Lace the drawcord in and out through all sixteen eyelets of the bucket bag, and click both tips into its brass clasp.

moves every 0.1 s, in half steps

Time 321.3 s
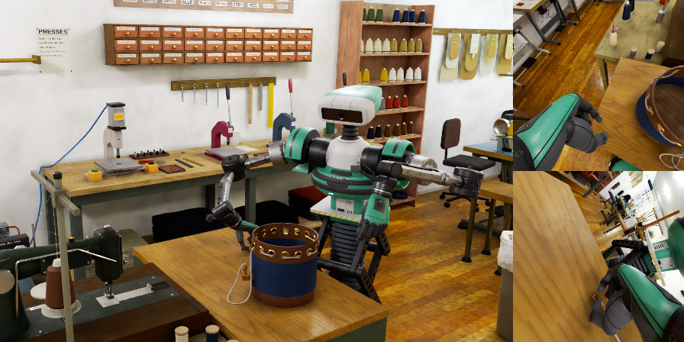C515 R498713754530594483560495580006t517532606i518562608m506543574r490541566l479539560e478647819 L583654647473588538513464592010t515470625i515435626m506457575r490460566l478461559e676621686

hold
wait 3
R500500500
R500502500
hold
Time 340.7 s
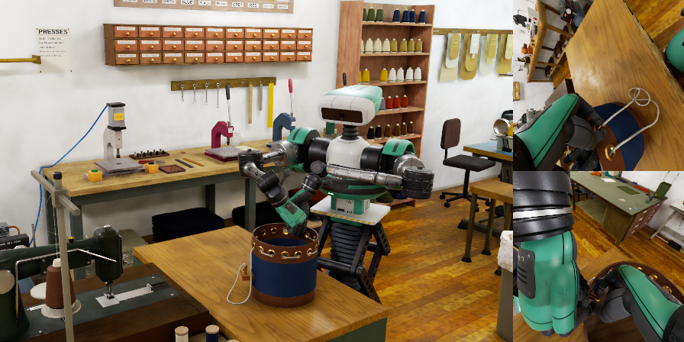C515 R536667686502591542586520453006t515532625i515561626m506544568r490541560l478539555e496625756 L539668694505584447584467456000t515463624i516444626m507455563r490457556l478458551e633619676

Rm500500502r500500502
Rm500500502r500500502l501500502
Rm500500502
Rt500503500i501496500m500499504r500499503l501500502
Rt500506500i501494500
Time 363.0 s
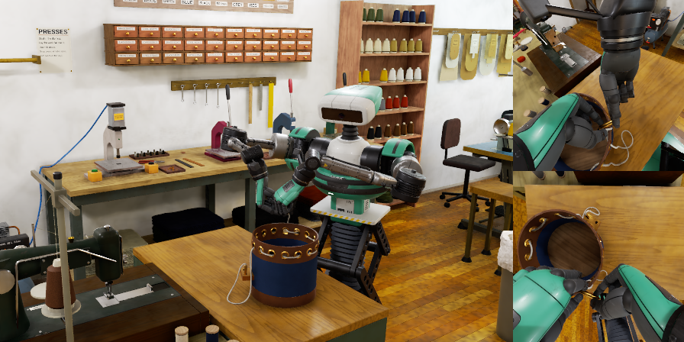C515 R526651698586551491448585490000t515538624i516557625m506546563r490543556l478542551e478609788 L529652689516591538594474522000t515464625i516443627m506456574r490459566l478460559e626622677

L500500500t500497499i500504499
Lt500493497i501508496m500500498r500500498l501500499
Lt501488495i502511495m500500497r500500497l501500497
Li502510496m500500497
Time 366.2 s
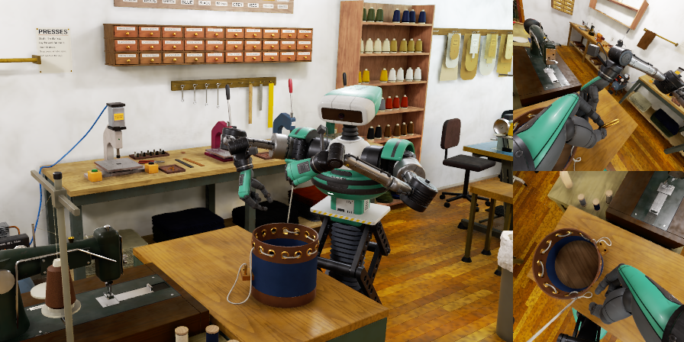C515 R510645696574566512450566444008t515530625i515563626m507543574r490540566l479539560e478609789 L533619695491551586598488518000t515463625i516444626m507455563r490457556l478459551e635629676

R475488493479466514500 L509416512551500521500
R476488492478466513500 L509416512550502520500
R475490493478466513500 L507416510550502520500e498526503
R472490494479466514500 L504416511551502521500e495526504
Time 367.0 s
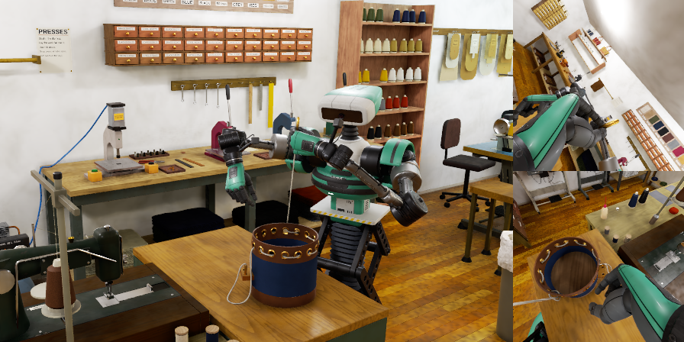C515 R499642693552583520474538411008t515530625i515563626m507543574r490540566l479539560e478610789 L536582699489483598599506512000t515463625i516444626m507455563r490457556l478459551e629642680

R490498500492488507500 L510386513520496510500
R497498500 L514374515509492504500
L514374515502490501500
L512384511500490500500
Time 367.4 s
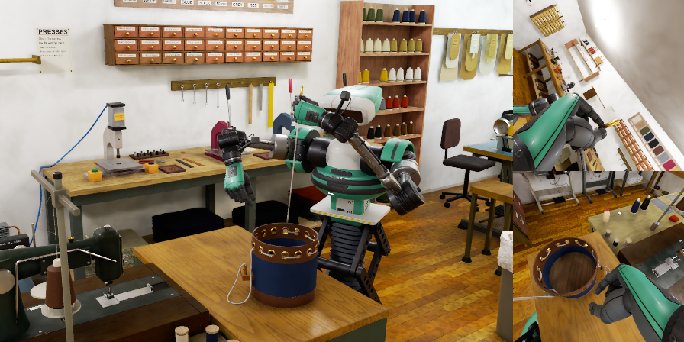C515 R498641693548585520478534408008t515530625i515563626m507543574r490540566l479539560e478610789 L538556701485474595598510518000t515463625i516444626m507455563r490457556l478459551e625632678

L508410509502492501500e499436494
L505440506502494501500
L503470502
hold
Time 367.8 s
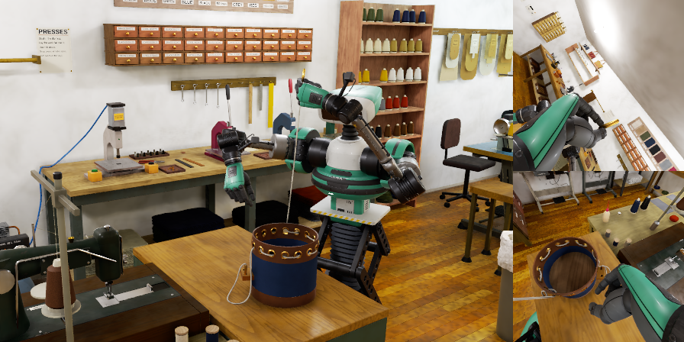C515 R498641693548585520478534409008t515530625i515563626m507543574r490540566l479539560e478610789 L539542703482473595597510522000t515463625i516444626m507455563r490457556l478459551e625622677

hold
hold
hold
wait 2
Lt503488496
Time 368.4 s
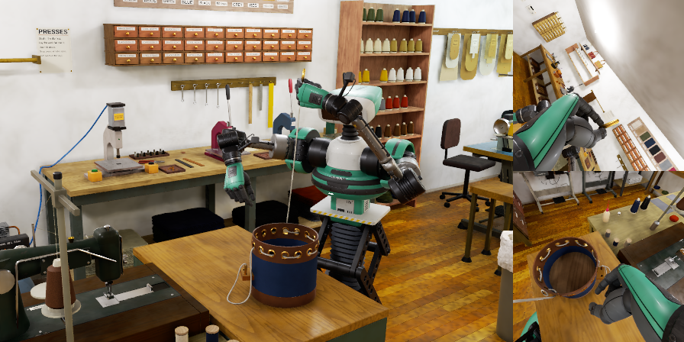C515 R498641693548585520478534409008t515530625i515563626m507543574r490540566l479539560e478610789 L539542703482473595597510522000t515463625i516444626m507455563r490457556l478459551e625622677

hold
hold
hold
hold
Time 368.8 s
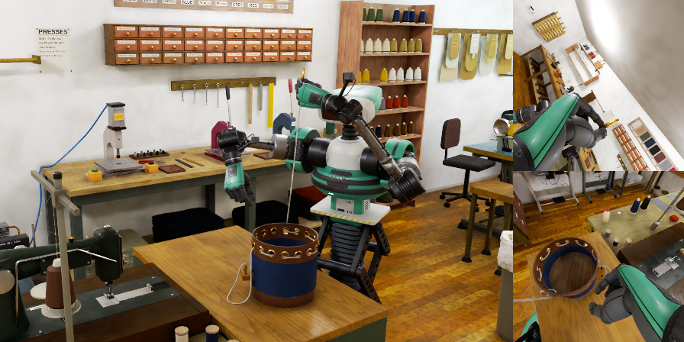C515 R498641693548585520478534409008t515530625i515563626m507543574r490540566l479539560e478610789 L539542703482473595597510522000t515463625i516444626m507455563r490457556l478459551e625622677

hold
hold
hold
hold
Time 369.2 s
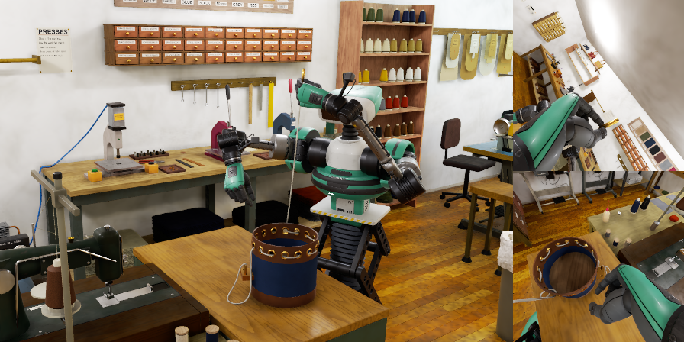C515 R498641693548585520478534409008t515530625i515563626m507543574r490540566l479539560e478610789 L539542703482473595597510522000t515463625i516444626m507455563r490457556l478459551e625622677

hold
hold
hold
hold
L503494502502490501500
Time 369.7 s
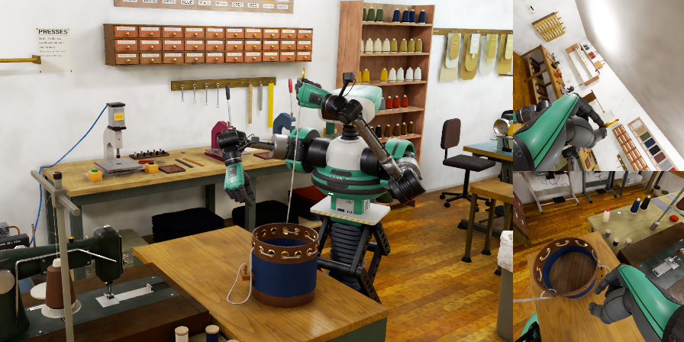C515 R498641693548585520478534409008t515530625i515563626m507543574r490540566l479539560e478610789 L539542703482473595597510522000t515463625i516444626m507455563r490457556l478459551e625622677

L505486504502480501500
L508478506502472501500
L510472507502468504500
L510472507502464504500
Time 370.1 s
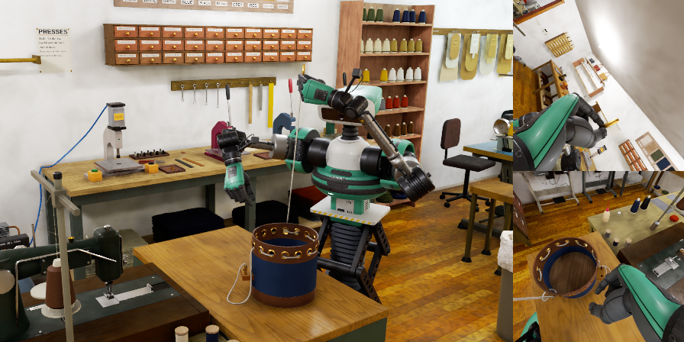C515 R498641693548585520478534409008t515530625i515563626m507543574r490540566l479539560e478610789 L539539703467472590592510537000t515463625i516444626m507455563r490457556l478459551e633620676

L508472506503464502500
L508472506505462504500
L507474508504464505500
L510476507502468504500
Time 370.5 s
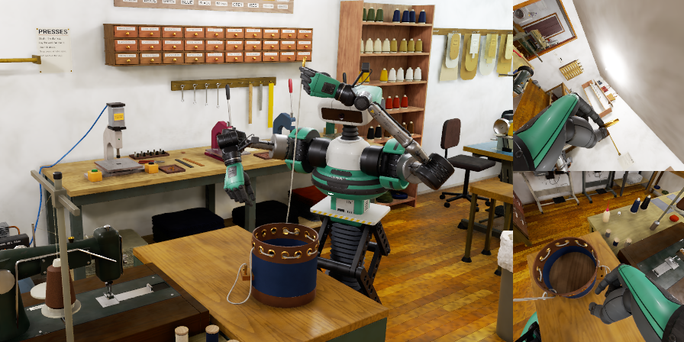C515 R498641693548585520478534409008t515530625i515563626m507543574r490540566l479539560e478610789 L540533704445469578579512560000t516463625i516444626m507455563r490457556l478459551e648607678

L506480505502474501500
L506482502503476502500
R500500500 L506484502504480501500e544438538
L506484505503482500500e515480514
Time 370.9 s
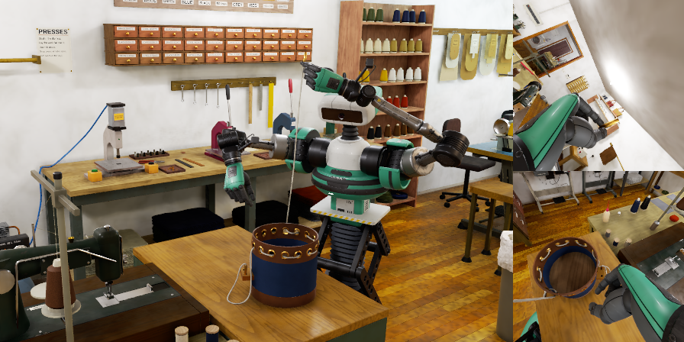C515 R498641693548585520478534409008t515530625i515563626m507543574r490540566l479539560e478610789 L541528705432466565565513575000t516463625i516444626m507455563r490457556l478459551e661591686

L502490501502486501500e495504496
L498496499502492501500
L498498499
hold
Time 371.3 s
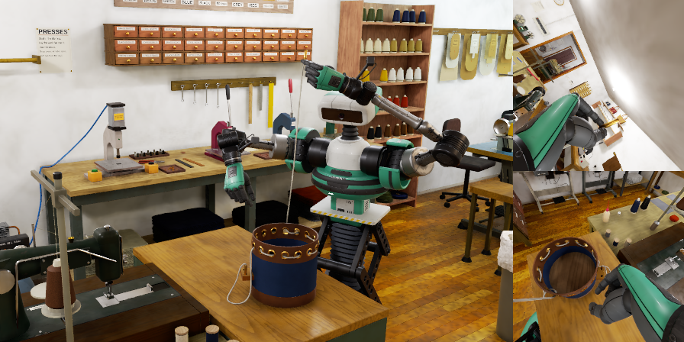C515 R498641693548585520478534409008t515530625i515563626m507543574r490540566l479539560e478610789 L541527705428465560560512579000t516463625i516444626m507455563r490457556l478459551e660592686

L502498501
hold
hold
hold
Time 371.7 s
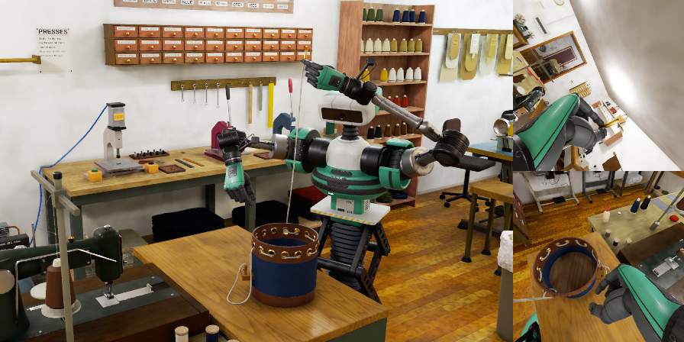C515 R498641693548585520478534409008t515530625i515563626m507543574r490540566l479539560e478610789 L541527705428465560560512579000t516463625i516444626m507455563r490457556l478459551e660592686

hold
hold
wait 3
L499496502498506499500
L499492502498514499500e504486508
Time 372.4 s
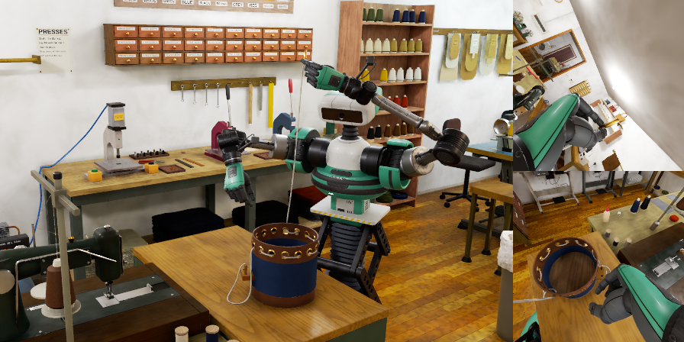C515 R498641693548585520478534409008t515530625i515563626m507543574r490540566l479539560e478610789 L541526705429466562562512577000t516463625i516444626m507455563r490457556l478459551e661591686

L500486500498516499500e493496500
L497484498500518497500e470518483
L497482500498522496500e449538469
L497480500497526498500
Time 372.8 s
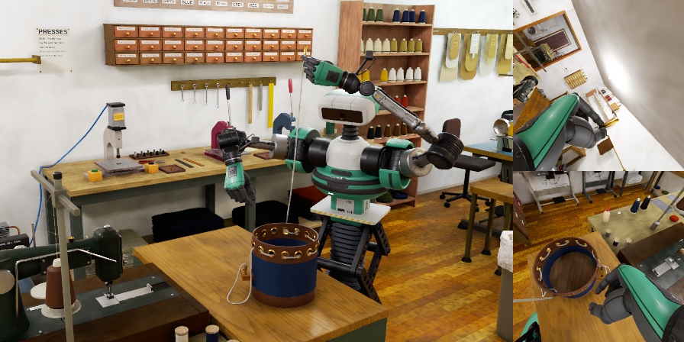C515 R498641693548585520478534409008t515530625i515563626m507543574r490540566l479539560e478610789 L541523705437468571571511569000t516463625i516444626m507455563r490457556l478459551e655594683

L500474497497532498500
L500474497497536498500
L498472499497538498500
L499474502497534498500
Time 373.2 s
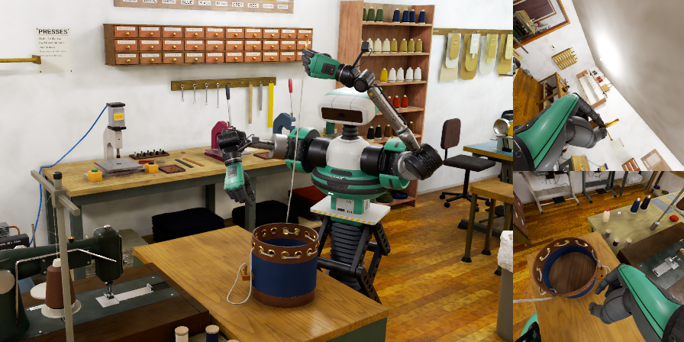C515 R498641693548585520478534409008t515530625i515563626m507543574r490540566l479539560e478610789 L541518705456470585586511549000t516463625i516444626m507455563r490457556l478459551e637602679

L499478502497528498500
L500484503498522499500
L500490503
Lt501488496
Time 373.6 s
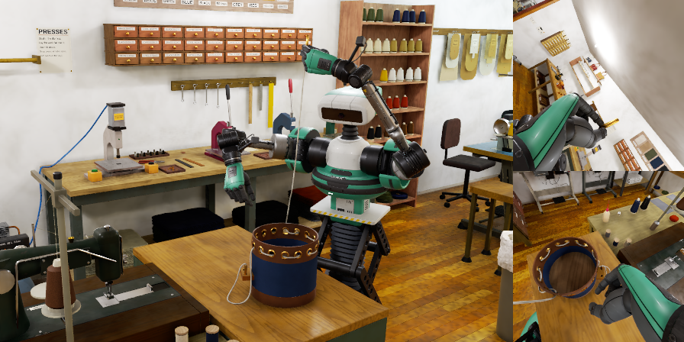C515 R498641693548585520478534409008t515530625i515563626m507543574r490540566l479539560e478610789 L541515705469472591593510535000t516463625i516444626m507455563r490457556l478459551e627601680

hold
hold
hold
hold
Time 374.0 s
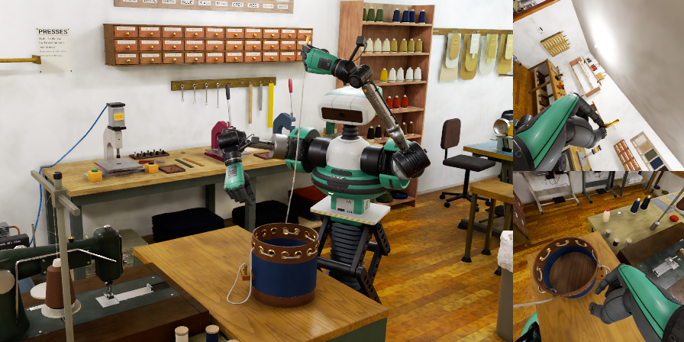C515 R498641693548585520478534409008t515530625i515563626m507543574r490540566l479539560e478610789 L542515705469472591593510535000t515463625i516444626m507455563r490457556l478459551e627601680

hold
hold
Ri500501500
Rt500495501i500508501m499500505r500500501
Rt499481502i499521502m499504522r500499515l501498506
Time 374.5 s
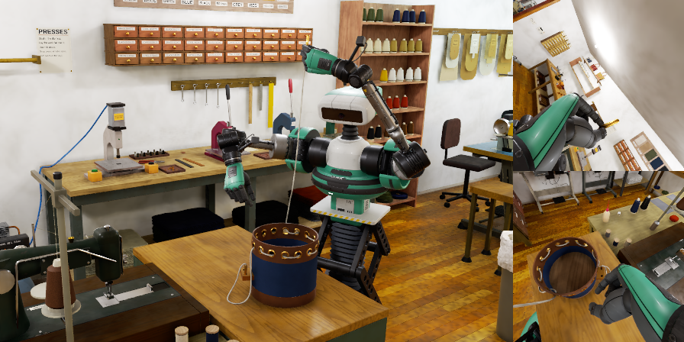C515 R498641693548585520478534409010t515530625i515565626m506543575r490540566l479539560e478610789 L542515705469472591593510535000t515463625i516444626m507455563r490457556l478459551e627601680

Rt500467501i502530501m497526544r497515543l501502528
Rt500464498i504533498m497549544r497543554l497527546
Rt501474496i506524496m498558528r497567539l492556539
Rm501535509r499549515l491561516
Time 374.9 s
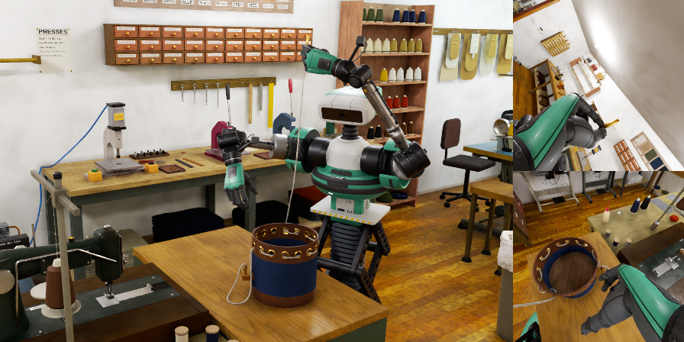C515 R498641693548585520478534409076t515496625i517598626m503576622r487563617l477549599e478610789 L542515705469472591593510535000t515463625i516444626m507455563r490457556l478459551e627601680

Rm501520501r501524500l497539498
Ri501503499r501510498l500518493
Rt500499500l501507497
hold
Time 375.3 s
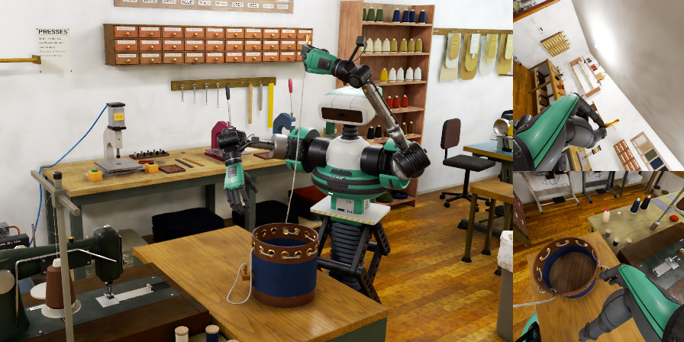C515 R498641693548585520478534409096t515488623i521604625m504605626r488605622l472603603e478610789 L542515705469472591593510535000t515463625i516444626m507455563r490457556l478459551e627601680

hold
hold
hold
R503500492499500502500t500503501i500497501m500497500r500497500l500498501 L506516489496498495500
R506500485498500503500t500509502i500491501m500492500r500491500l500494503 L513538477493494490500
